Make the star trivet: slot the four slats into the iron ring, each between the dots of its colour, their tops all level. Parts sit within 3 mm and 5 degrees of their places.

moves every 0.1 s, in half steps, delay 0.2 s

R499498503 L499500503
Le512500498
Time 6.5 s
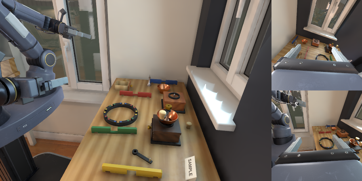C528 R430557372529521593596486474110e357490329 L433539480596524487493476403110e359495419

Le527498493
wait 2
R498500501
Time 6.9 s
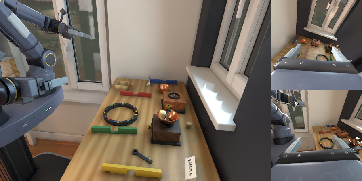C528 R430556372529521593596487474110e357490329 L433539480596524487493476403110e362494418

hold
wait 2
B504505505
B513515515
B524527527
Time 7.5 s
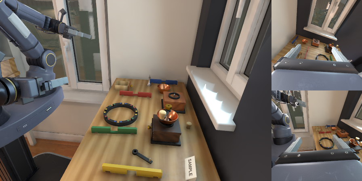C528 R430556373528521594596486474110e358490330 L433539481596524487493476403110e363494419

B531537536
B534541540
B533539538
B528534534
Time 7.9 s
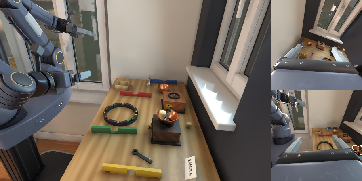C528 R451557392519522596598487484110e382490342 L442539501597524496503476403110e378494431

B520524525
B510512512
hold
hold
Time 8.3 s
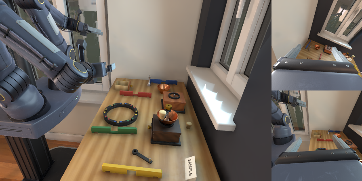C528 R464557409512522597599487491110e399490353 L448539516597524504510475404110e389494441

hold
hold
hold
hold
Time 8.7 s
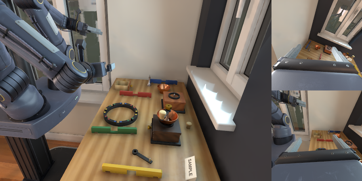C528 R463557407512521597599487491110e399490352 L447539515597524503510476403110e388494441

hold
R500510487493508504486
R502522472485516507477
R500528462480522511500
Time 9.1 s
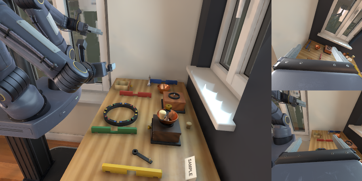C528 R464558406514523596599488489110e398490353 L447539515597524504510476403110e388494441

R499532458477526514472
R500536456476528516500
R503536457476528516494
R503536457476528516500
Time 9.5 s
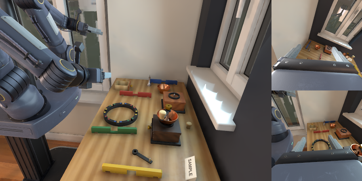C528 R464566396529542586595495470074e390488354 L447539515597524504510476403110e388494441

R503538457478526517493
R504538461481528519500
R505538463481528519494
R506538467483528518500
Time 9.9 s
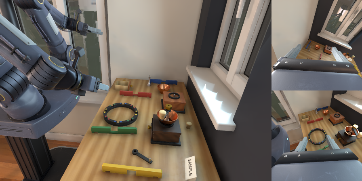C528 R465573388538557572588500453067e385487355 L447539515597524504510476403110e388494441

R509540468483530518494
R510542474485532518500
R510540480487532517493
R515542487488534516500
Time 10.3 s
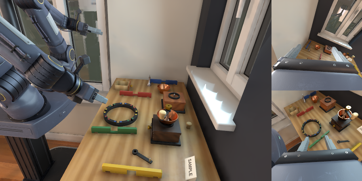C528 R467582381544571556576505435055e384487355 L447539515597524504510476403110e388494441

R519544494492536513495
R521544501495536510500
R526542509496538508500
R528544516495538504500
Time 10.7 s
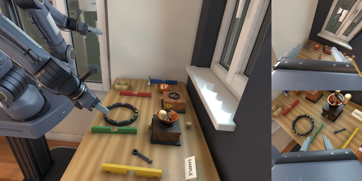C528 R471591379548578539555507417043e390488355 L447539515597524504510476403110e388494441

R530542520496536499500
R526536521497532499500
R521530519497528499500
R521524519497524497500e548534461
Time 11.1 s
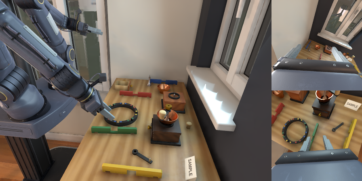C528 R478601383555580523531506405043e401491352 L447539515597524504510476403110e388494441

R528526527496526493500e569540472
R535532537495532491500
R534532535496530489500
R526526529495524491500
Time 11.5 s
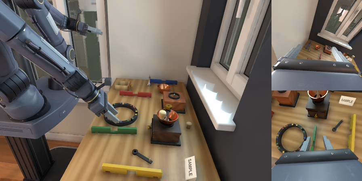C528 R483607389561579509511502401043e416500346 L447539515597524504510476403110e388494441

R514514518496516493500
R505504509
R501500502499502498500
hold
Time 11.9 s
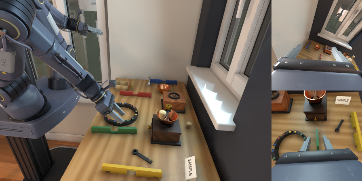C528 R487611393566575499499500400043e429507348 L447539515597524504510476403110e388494441

R498498501500500500495
R502512499
R510534499500500500492
R518552498
R520558498500500500489
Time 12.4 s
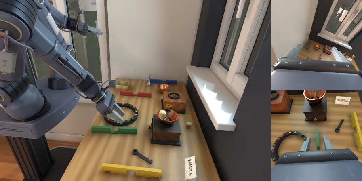C528 R489615393566575499498500400043e432510348 L447539515597524504510476403110e388494441

R516548499
R510536499
R506526500
R506522500
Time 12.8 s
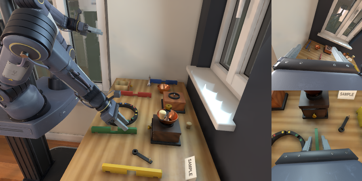C528 R492624393566575499498500400032e440520346 L447539515597524503510476403110e388494441

R504514501
R501506502500500500497
hold
R498498501
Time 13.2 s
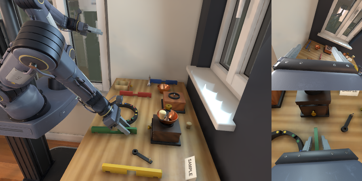C528 R494629392566575499498500400032e443523346 L447539515597524503510476403110e388494441

R498498501500500500471
hold
hold
hold
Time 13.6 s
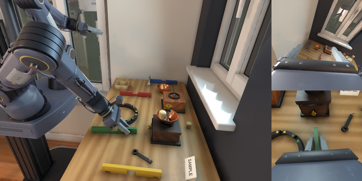C528 R494629392566575499498500400012e443523346 L447539515597524503510476403110e388494441

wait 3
R498496501
R496496501
hold
hold
R499494503500502500500
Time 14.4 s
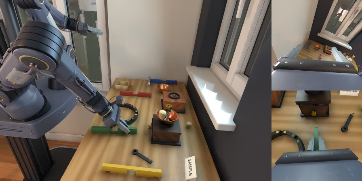C528 R493628392566575499498500400011e443523346 L447539515597524504510476403110e388494441

R499472509500508500500
R499448517500516500500
R500442525500528500500
R499448530500536500500
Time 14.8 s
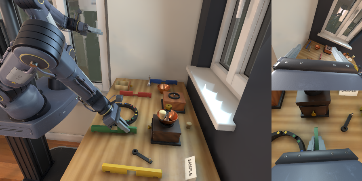C528 R494625394566575496494500400011e441519349 L447539515597524504510476403110e388494441

R498458532498538501500
R498466532498536501500
R496474533500536500500
R495476535500538500500
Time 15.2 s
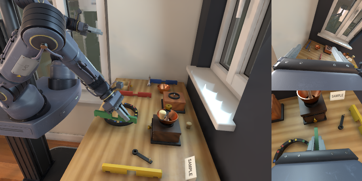C528 R494615400562576480469500405011e443514361 L447539515597524504510476403110e388494441

R495480535500538500500
R495486535500538500500
R494492533500538500500
R495502531500536500500
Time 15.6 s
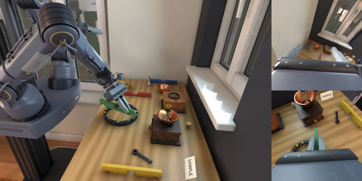C528 R493610407554576463444500417011e448515373 L447539515597524504510476403110e388494441

R496516527500530500500
R496530520500522500500
R497528511
R497518505
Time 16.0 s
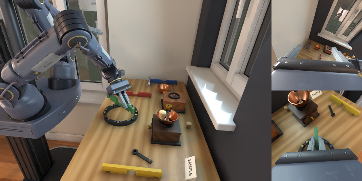C528 R492613414542576450424499435011e453521383 L447539515597524504510476403110e388494441

R498508501
R497504499500500500500
hold
hold
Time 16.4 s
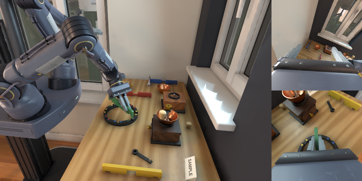C528 R492616415542576450424500435011e454523385 L447539515597524504510476403110e388494441

hold
R499512498
R501528496
R501532497
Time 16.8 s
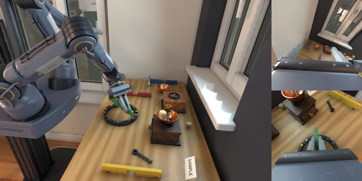C528 R492617414542576450423499436011e454523385 L447539515597524503510476403110e388494441

R500530500e514526504
R498526501
R497520499
R497518499
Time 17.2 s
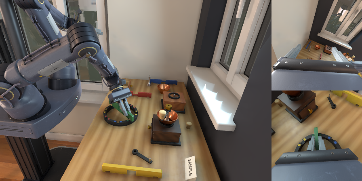C528 R493624414542576450423499436011e457528386 L447539515597524503510476403110e388494441

R497518499
R497510499499500498500
hold
hold
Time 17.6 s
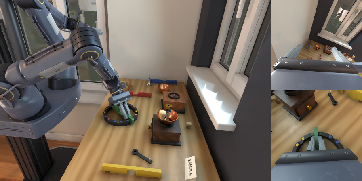C528 R493628414542575449423500436011e458530387 L447539515597524504510476403110e388494441

R498500501500500500510
R498500501500500500509
hold
hold
hold
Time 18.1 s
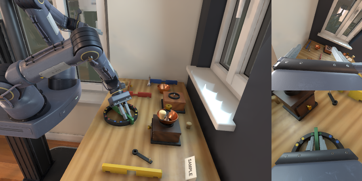C528 R492628414542575450423500436020e458530387 L447539515597524503510476403110e388494441

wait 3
R497476499
R499454503500500500506
R504446520500494500500
R511454541500486500511
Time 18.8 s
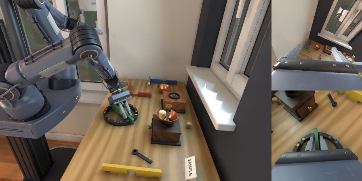C528 R493622415542575450424500436020e456527386 L447539515597524504510476403110e388494441

R520462569499476498500
R526474588499470498516
R529480598499468498500
R530486600499466498504
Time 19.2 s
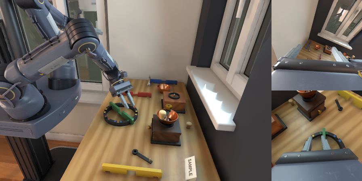C528 R497615430551575458436500423036e455524392 L447539515597524504510476403110e388494441

R529488602499466498500
R528490600499466498500e503522543
R527490598499466498500
R527492598499466498500
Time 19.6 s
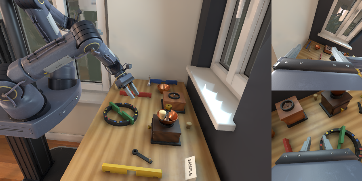C528 R503613450560574470455500411040e455528402 L447539515597524504510476403110e388494441

R525492599501466497500
R524494595501468497500
R521494577499472498500
R514496556499480498500
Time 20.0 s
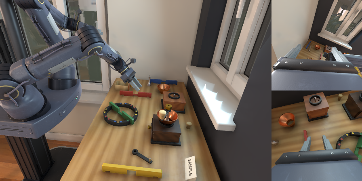C528 R509611471566574485478500402040e454533412 L447539515597524504510476403110e388494441

R507496529
R501498510502496499500
hold
hold
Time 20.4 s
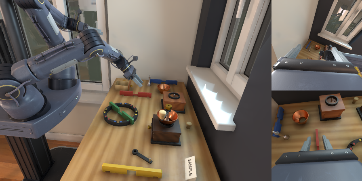C528 R511611479568573491487499401040e454535415 L447539515597524504510476403110e388494441

hold
hold
R499498496
hold
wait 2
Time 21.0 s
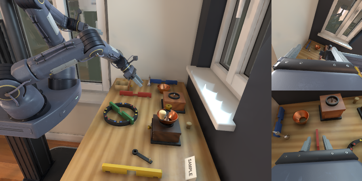C528 R512611479568573491487500401040e454535415 L447539515597524503510476403110e388494441

R505522496500500500497
R515544495500500500494
R522556495
R522554495500500500494
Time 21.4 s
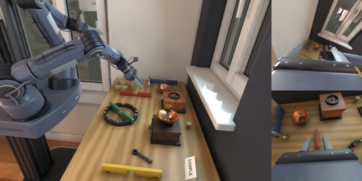C528 R513616478568573491487500401038e455538416 L447539515597524503510476403110e388494441

R515544495
R510530497
R508522498
R508520498
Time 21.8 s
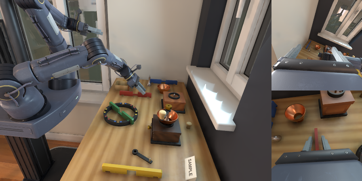C528 R517626478567573491487500401032e457545417 L447539515597524504510476403110e388494441

hold
R499502498500500500497
hold
hold
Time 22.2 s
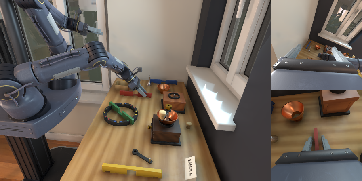C528 R519628477567573491487499401032e457547418 L447539515597524503510476403110e388494441

R497498499502500499468
hold
hold
hold
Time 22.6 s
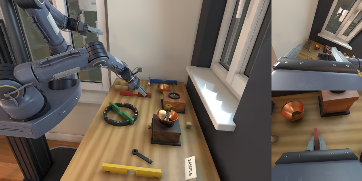C528 R518628477567573492487500401011e457547417 L447539515597524503510476403110e388494441

hold
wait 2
R492472488499492498500
R483448474499484498500
R475438455500474500500
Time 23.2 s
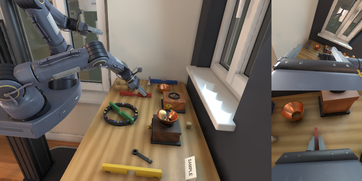C528 R517625476568573494491500400011e457545416 L447539515597524503510476403110e388494441

R467446443499468503500
R465450436501464502500
R463458436500464500500
R463466436500464500500
